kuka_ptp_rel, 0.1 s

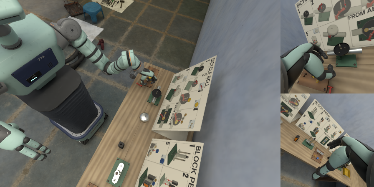R joints 118 81 -59 118 -126 117 -154, 458 -194 346, 0 0 -100, 100 0 0, 81, tips 13 -10 103, 18 89 104, 3 90 105. L joints 42 15 12 118 47 -138 98, 561 304 89, 24 -18 -95, -70 -71 -4, 12, tips 14 -22 91, 15 -57 92, 5 -37 62. Torso joints 176. Base. Camera 708 -102 751, -20 43 -88, 84 54 7

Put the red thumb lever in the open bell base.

L: PTP_REL {A1 -1.45, A2 1.52, A3 1.22, A4 0.70, A5 4.51, A6 1.90, A7 -5.00}
L: GRIP(12.9)
